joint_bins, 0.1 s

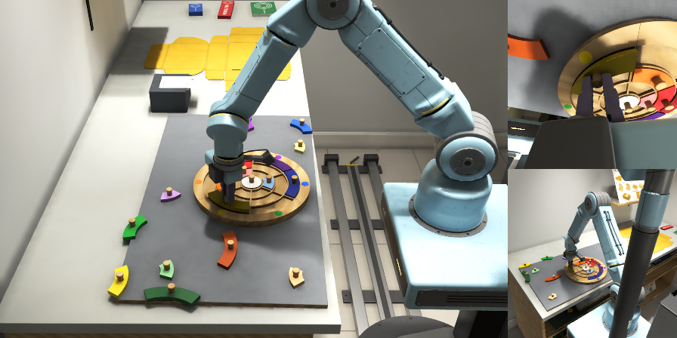R joints 10 40 7 111 -16 33 -40, 544 -37 64, 2 2 -100, 55 -84 -1, 13. Torso joints 520. Base. Camera 468 958 859, 2 -81 -58, -100 -2 0

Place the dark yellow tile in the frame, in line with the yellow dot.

128 129 128 128 128 126 129 1 128 128 128 128
